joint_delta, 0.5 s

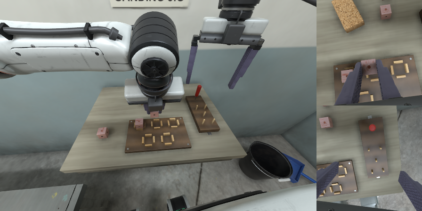R joints 124 49 -95 98 -64 107 -103, 419 -251 180, 0 0 -100, -42 -91 0, 128. L joints 108 6 -86 107 84 -92 94, 412 -58 91, 42 -5 -90, -13 -99 0, 29. Torso joints 196. Base. Head -12 44. Camera 150 -17 369, 70 -15 -69, -21 -98 0

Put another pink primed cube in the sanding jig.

L488484491517490504528488 B500500500
